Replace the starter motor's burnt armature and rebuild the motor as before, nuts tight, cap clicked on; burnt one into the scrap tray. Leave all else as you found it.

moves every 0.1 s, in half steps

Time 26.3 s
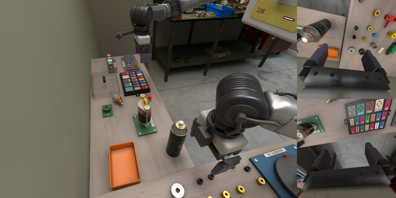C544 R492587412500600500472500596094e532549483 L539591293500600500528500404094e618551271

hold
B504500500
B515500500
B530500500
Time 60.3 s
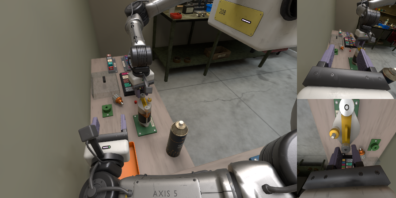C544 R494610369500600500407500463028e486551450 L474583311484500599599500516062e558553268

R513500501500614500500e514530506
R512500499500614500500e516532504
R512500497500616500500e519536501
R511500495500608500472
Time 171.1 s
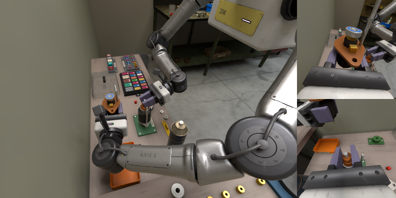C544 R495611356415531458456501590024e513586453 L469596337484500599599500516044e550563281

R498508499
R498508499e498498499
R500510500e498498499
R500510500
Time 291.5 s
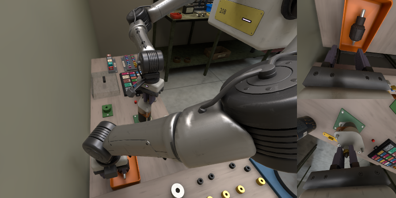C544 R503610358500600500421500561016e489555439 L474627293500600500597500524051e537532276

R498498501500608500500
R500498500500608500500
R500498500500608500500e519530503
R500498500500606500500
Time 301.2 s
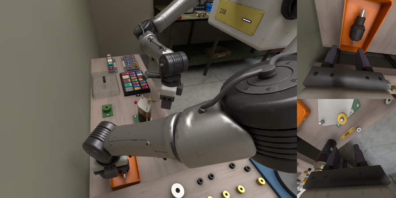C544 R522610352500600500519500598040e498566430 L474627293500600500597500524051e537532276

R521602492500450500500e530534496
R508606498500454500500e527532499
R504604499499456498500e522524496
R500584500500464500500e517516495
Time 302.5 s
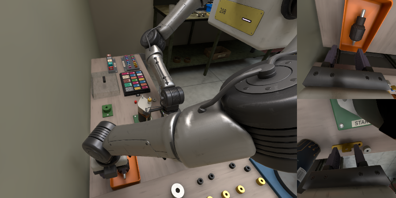C544 R524643351500600500471500596038e506575428 L474627293500600500597500524051e537532276

R502526501
R502522499500502500500
R500514500
R500504500
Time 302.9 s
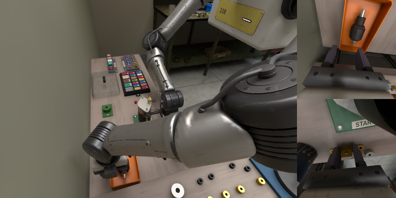C544 R525647351500600500472500596036e508577427 L474627293500600500597500524051e537532276

hold
R500500500500500500464
hold
hold
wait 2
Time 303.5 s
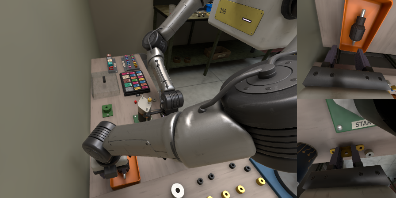C544 R525647351500600500472500596026e508577427 L474627293500600500597500524051e537532276

hold
R500496500
R500476500
R499452498
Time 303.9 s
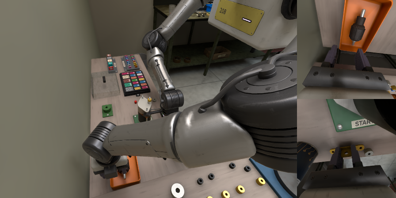C544 R525645351500600500472500596026e507576428 L474627293500600500597500524051e537532276

R498426499e471470502
R498408501e465462501
R498400501e467462501
R500398500e470462498
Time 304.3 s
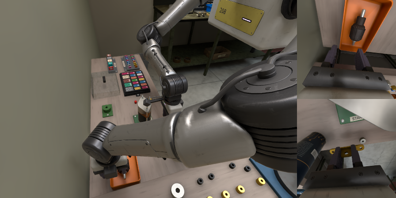C544 R524626351500600500472500596026e501569429 L474627293500600500597500524051e537532276

R500396500e472462495
R496398501e473460493
R480408503e473458499
R460420507e472458510
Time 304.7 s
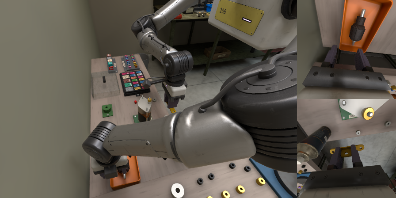C544 R523604351500600500472500596026e494560428 L474627293500600500597500524051e537532276

R433442515e470460525
R414462520
R410476519
R419488516
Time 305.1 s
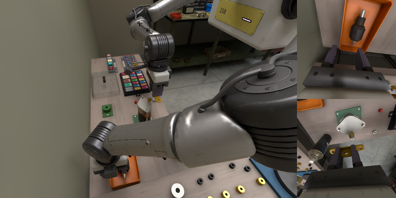C544 R506594355500600500472500596026e488552435 L474627293500600500597500524051e537532276

R445520511
R469550507
R488558503
R498548501
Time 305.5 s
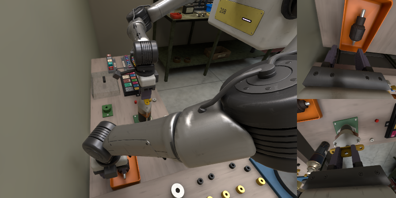C544 R498602357500600500472500596026e489554438 L474627293500600500597500524051e537532276

R500526500
hold
R500500500
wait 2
R502502499500502500500
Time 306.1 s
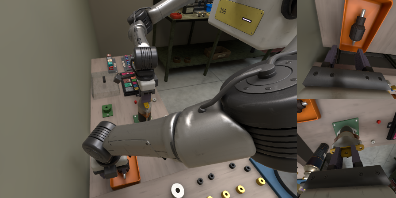C544 R497606357500600500472500596026e490556438 L474627293500600500597500524051e537532276

R502504499
R502506499500502500500
R500508500
R500510500
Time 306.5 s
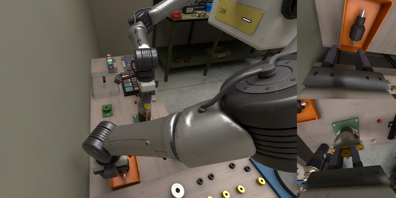C544 R498607357500600500473500596026e490557438 L474627293500600500597500524051e537532276

R500512500
R500510500
R500510500
R500510500
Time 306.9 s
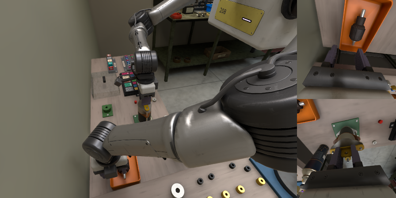C544 R498609357500600500473500596026e491558438 L474627293500600500597500524051e537532276

R500510500
R500506500
hold
hold
R500502500502500499510
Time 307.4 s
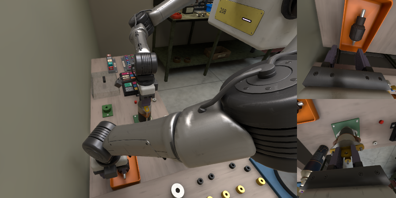C544 R498611357500600500473500596026e491558438 L474627293500600500597500524051e537532276

R500502500502500499509
hold
R501502502500500500500
hold
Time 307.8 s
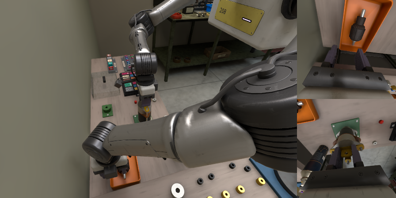C544 R498611357500600500473500596033e491558438 L474627293500600500597500524051e537532276

R500500500
R499486498e493488498
R500464500500498500500e487478499
R501442504500486500500e482468503
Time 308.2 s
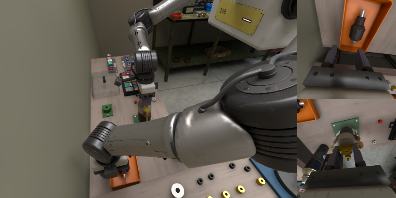C544 R498607357500600500473500596035e490556438 L474627293500600500597500524051e537532276

R503422510500466500500
R506432523500450500500
R512466542500444500500
R521510559502446499500
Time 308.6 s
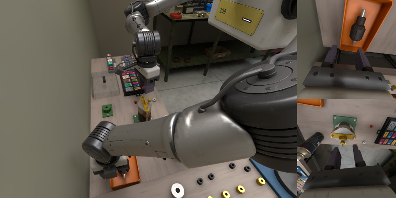C544 R499595362500600500443500582035e485548443 L474627293500600500597500524051e537532276

R526544570502450499500
R527564573500454500500
R525570574499456498500
R524574572499458498500e513516561
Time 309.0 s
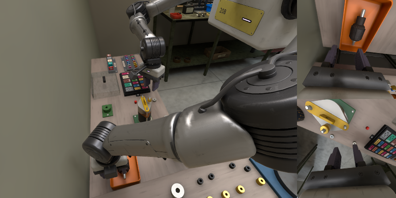C544 R505607378500600500417500556035e487552457 L474627293500600500597500524051e537532276

R523574568500458500500e514514556
R522578562500456500500e515516548
R518586555500456500500e517520537
R514592542500456500500e517524522
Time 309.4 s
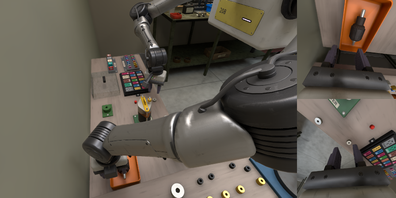C544 R510625392500600500403500525035e490556468 L474627293500600500597500524051e537532276

R510596528500456500500e516526504
R507586517500462500500
R502564506500472500500
R500538500500484500500
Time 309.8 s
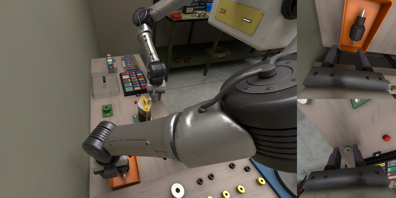C544 R511643396501600500400501497035e493561467 L474627293500600500597500524051e537532276

R500514500
R500502500
R500500500500500500500
hold
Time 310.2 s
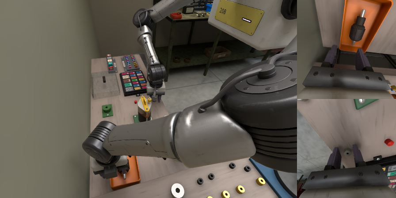C544 R511645396501600500400501494035e494562467 L474627293500600500597500524051e537532276

R500506500500500500497
R498520501
R498524501
R500512500
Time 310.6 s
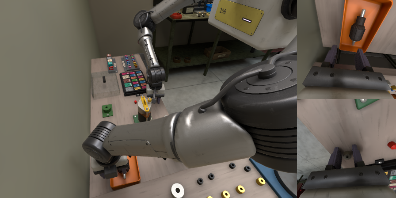C544 R511648396501600500400501494032e495563466 L474627293500600500597500524051e537532276

R500502500501500502468
hold
hold
hold
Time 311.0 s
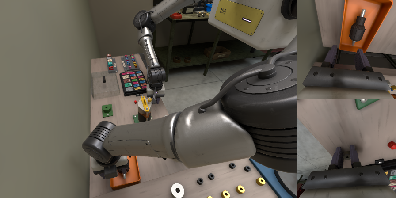C544 R511649396500600500400500494021e495564466 L474627293500600500597500524051e537532276

R500486500500496500500
R499462498500490500500
R498434494500480500500
R498410486500470500500e467444495
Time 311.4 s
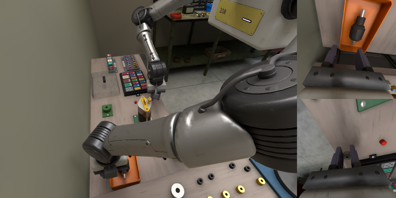C544 R511641396500600500401500486021e492559467 L474627293500600500597500524051e537532276

R494400473500464500500e461434480
R492400457499462498500
R492408442499462498500
R491414432500462500500
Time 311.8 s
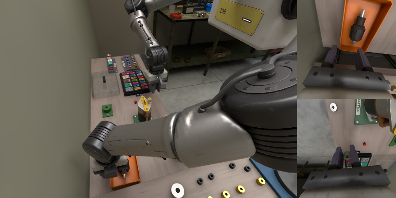C544 R509617385500600500411500455021e484546460 L474627293500600500597500524051e537532276

R490420426502462499500
R487424423500464500500
R487424423500464500500
R489424422500464500500
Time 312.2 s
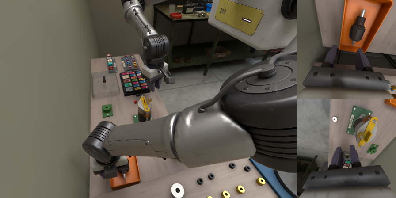C544 R507599368500600500427500432021e481534445 L474627293500600500597500524051e537532276

R489426422500464500500
R488430420500462500500
R488456427500458500500e507464436
R491494438498454501500
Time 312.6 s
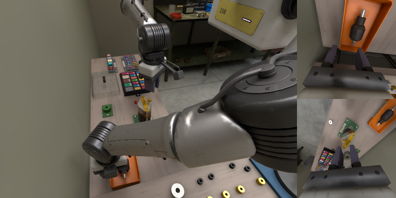C544 R504587351500600501451501413021e481525430 L474627293500600500597500524051e537532276

R493540458498454501500
R497580480500456500500
R498588494500464500500
R502574499498476501500
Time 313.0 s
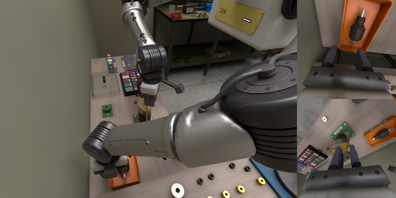C544 R503603347501600500479501402021e484532423 L474627293500600500597500524051e537532276

R501546502499488502500
R501518502
R498504501500498500500
hold
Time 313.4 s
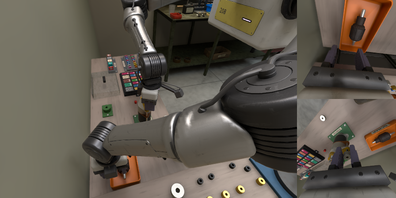C544 R503607347500600500483500401021e485536423 L474627293500600500597500524051e537532276

R500500500
hold
R498502501
R498504501
R499508502
R500510500
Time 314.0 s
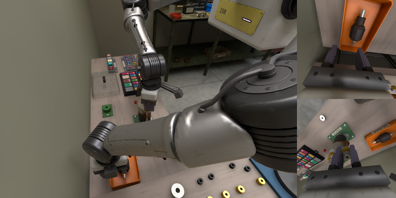C544 R503608347500600500483500401021e485536423 L474627293500600500597500524051e537532276

R500510500
R500508500
R500508500
R500508500
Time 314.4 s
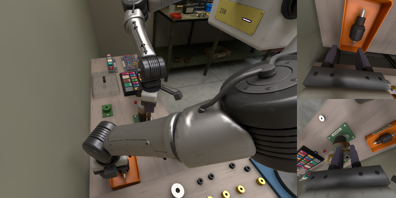C544 R503610347500600500483500401021e486537423 L474627293500600500597500524051e537532276

hold
hold
R498502494500550500500e503504495
R497502490500598500500
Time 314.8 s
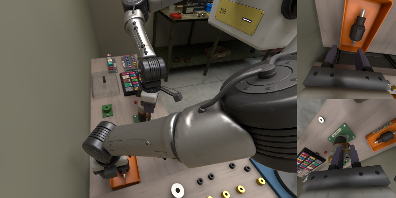C544 R503610347500600500469500405021e486538422 L474627293500600500597500524051e537532276

R495502489500614500500
R491502490500616500500
R490502493500616500500e507522502
R488502495500618500500e506520507
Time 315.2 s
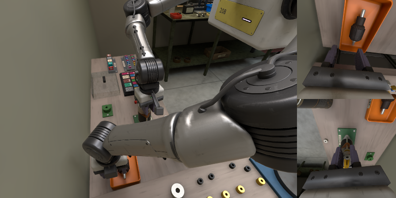C544 R501610345500600500407500463021e488543422 L474627293500600500597500524051e537532276

R487502497498616501500e507522509
R488502501498618501500e507524510
R488502503500616500500e508526512
R489502505500608500510e507526510
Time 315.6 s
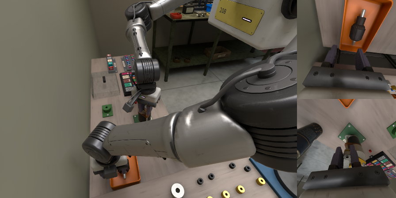C544 R499610345500600500412500548021e489548424 L474627293500600500597500524051e537532276

R493502504500572500507e505516509
R498502501498522501500
R503502497500460500500
R509502493500410500500
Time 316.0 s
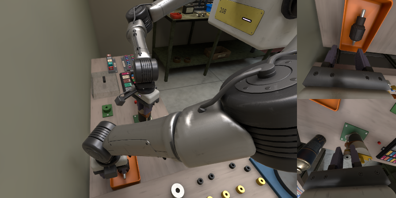C544 R498611345500600500423500563027e489549425 L474627293500600500597500524051e537532276

R510500493498388501500
R512500497500384500500e492472486
R513500501500384500500e491470490
R513500503500384500500e492474494
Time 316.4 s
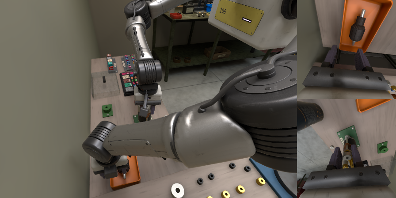C544 R501611345500600500402500482028e488544423 L474627293500600500597500524051e537532276

R512500505500384500500e493476496
R510498507500384500500e493478498
R507498510500384500500e492478502
R505500511500392500472e492478502
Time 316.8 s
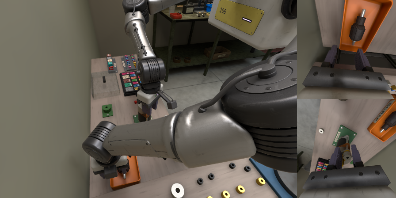C544 R503611346500600500442500418028e486539422 L474627293500600500597500524051e537532276

R504502507500430500500
R501500502500478500500
R497500497500542500500
R495500491500592500500
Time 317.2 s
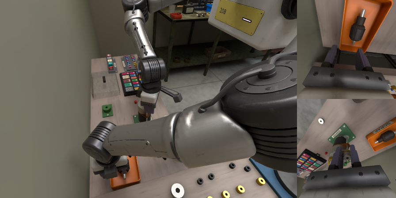C544 R503611347500600500467500405021e486538422 L474627293500600500597500524051e537532276

R493500490500612500500e508520498
R490500493500616500500e506518500
R488500495500616500500e507522502
R487500497500616500500e507526504
